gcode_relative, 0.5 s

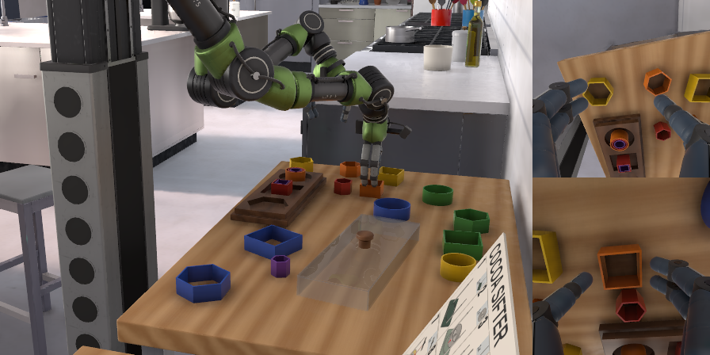R 444 279 869, 0 0 -100, -2 -100 0, 64, tips 0 -41 145, 12 40 146, -12 40 146. L 291 471 970, 0 0 -100, 96 -26 0, 74, tips 0 46 146, 12 -45 147, -12 -45 147. Base. Camera 653 -1268 1336, -28 91 -29, 96 30 0

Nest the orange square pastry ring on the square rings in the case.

T1 G91 G1 X0.7 Y0.0 Z-10.7 A0.0 B0.0 C0.0 S47.9
T1 M100 (thumb) 0.0 7.4 -0.5
T1 M100 (index) 0.0 -5.7 -0.5
T1 M100 (middle) 0.0 -5.7 -0.5
T2 G91 G1 X0.0 Y0.0 Z0.0 A0.0 B0.0 C0.0 S73.8
